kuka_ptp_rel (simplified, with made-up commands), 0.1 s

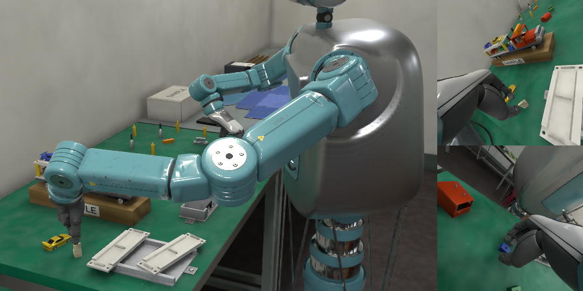R joints 36 58 -42 119 97 -97 -93, 293 -252 23, 0 0 -100, -79 61 0, 27, tips 15 26 124, 24 68 125, 6 67 125. L joints 70 39 -50 57 90 -69 -55, 624 298 58, 0 0 -100, -52 86 0, 9, tips 15 -30 124, 15 -64 125, 6 -44 74. Torso joints 263. Base. Camera 308 1164 589, 2 -93 -36, -100 -2 1

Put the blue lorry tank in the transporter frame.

R: PTP_REL {A1 -0.12, A2 0.01, A3 -0.05, A4 -0.09, A5 -0.12, A6 0.10, A7 -0.16}
R: GRIP(17.3)
R: SET_thumb({thumb_x 0.0, thumb_y 1.0, thumb_z 0.0})
R: SET_index({index_x 0.0, index_y -1.3, index_z 0.0})
R: SET_middle({middle_x 0.0, middle_y -1.3, middle_z 0.0})
L: GRIP(9.2)
